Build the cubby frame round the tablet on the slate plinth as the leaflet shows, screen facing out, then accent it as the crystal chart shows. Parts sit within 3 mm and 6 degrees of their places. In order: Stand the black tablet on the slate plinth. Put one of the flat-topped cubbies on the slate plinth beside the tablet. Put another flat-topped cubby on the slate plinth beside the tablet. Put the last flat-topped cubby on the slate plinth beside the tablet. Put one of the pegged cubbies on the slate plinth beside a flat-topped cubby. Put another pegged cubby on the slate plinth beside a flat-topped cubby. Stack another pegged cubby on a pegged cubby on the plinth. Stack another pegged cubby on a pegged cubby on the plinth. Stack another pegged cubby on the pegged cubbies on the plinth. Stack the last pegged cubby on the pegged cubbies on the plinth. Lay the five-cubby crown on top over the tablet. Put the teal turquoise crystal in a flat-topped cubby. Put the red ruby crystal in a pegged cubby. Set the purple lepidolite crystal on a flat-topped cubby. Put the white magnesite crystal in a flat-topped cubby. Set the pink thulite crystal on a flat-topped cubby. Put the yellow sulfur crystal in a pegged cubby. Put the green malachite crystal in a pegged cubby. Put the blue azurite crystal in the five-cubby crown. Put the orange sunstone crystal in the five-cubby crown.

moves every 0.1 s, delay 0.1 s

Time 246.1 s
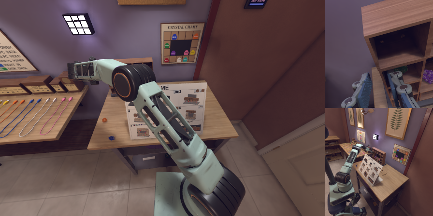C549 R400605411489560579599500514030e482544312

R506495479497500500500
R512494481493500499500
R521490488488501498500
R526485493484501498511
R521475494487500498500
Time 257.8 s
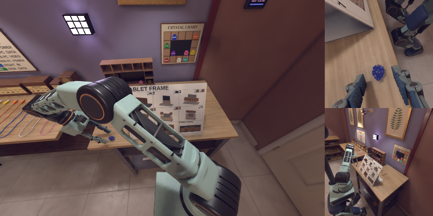C549 R424638319550586502505500400051e468546297

R504509500
R502504500500500500460
R501501501500500500460
R501501501500500501462
hold
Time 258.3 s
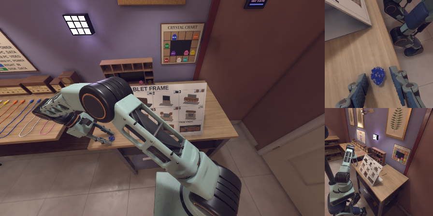C549 R426641319550586502505500400031e469546298

hold
hold
hold
hold
R500490500
R500479503500499499500
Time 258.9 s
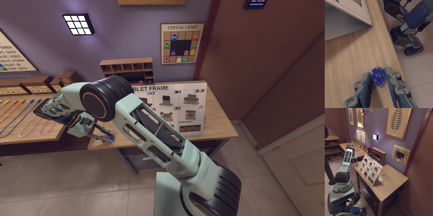C549 R426640319550587502505500400026e469545297

R500469509501494499500
R501462516501489498500
R502456524501483496500
R502455533501477494500e505492497
R502457539502471493500e507490498
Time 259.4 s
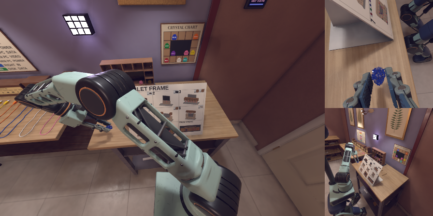C548 R426619330552584516530500405026e472539295

R502460543504468494500
R502463547505467494500
R502466550505467494500
R502469552505468495500
R502471553506467496500
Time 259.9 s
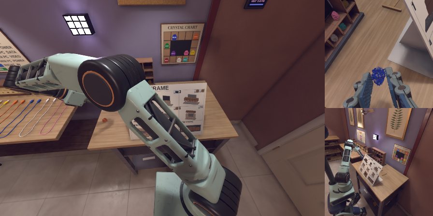C549 R427599356540576551579500439026e481528293

R502475555507467497500
R502479556507467498500
R502483557506468499500e539481506
R502487557506470500500e536486509
R502493553505475500500e527493511
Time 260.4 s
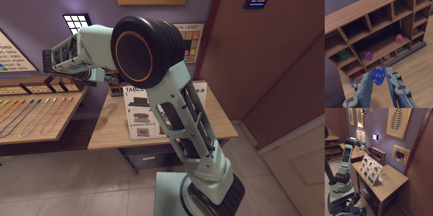C548 R428589384508568573599500489026e496519295

R501497546504482500500e518499513
R500500534503489501500
R500503522501495501500
R500502510
R500501503
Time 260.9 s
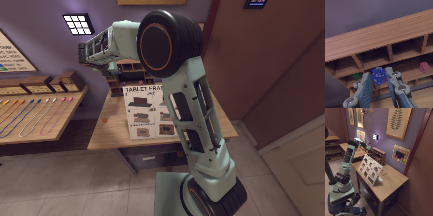C549 R428588403491565576599499513026e505518301

hold
hold
hold
hold
R499501506
R498501513
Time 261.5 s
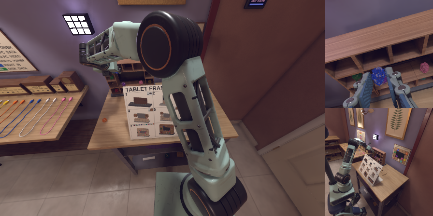C548 R428588403491564576599500513026e505518301

R498502517
R497502517
R497503515501499501500
R498504512
R500503508
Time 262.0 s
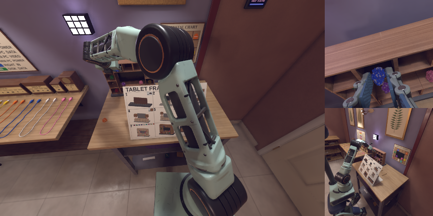C549 R427589412490564576599500513026e502524307

R500503505500500500510
R500502502500500500505
hold
hold
hold
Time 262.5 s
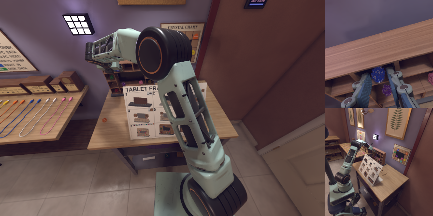C548 R427590413490564576599500513031e502524308

R501499495498500499500
R501498490495500499500
R501497488490500499500
R501499488484500498500
R501501489484500498500
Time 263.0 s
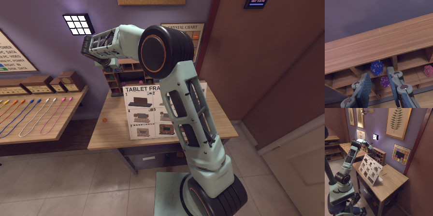C548 R427589408491575566599500513031e503525310

R501501492487500498483
R500500496493500499500
hold
hold
hold
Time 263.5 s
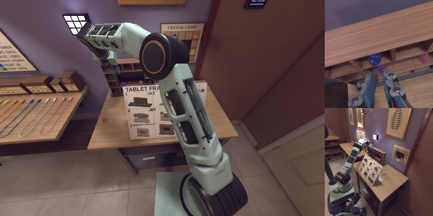C549 R428589406492582557599500513014e502528313

R500500500
hold
R500500504
R499500508
R499501511
R499501511
R499501509
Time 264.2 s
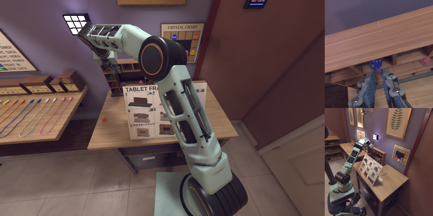C549 R427589410493582557599500513014e501532315

R498500506
R499500504
hold
hold
hold
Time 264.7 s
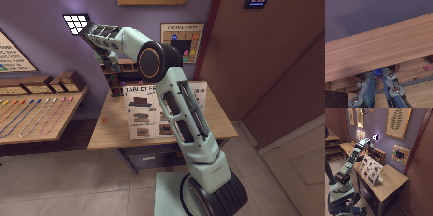C548 R427590412492582557599500513014e500533316

R500500502
R500500504
R500501504
R500501503
hold
R500500500
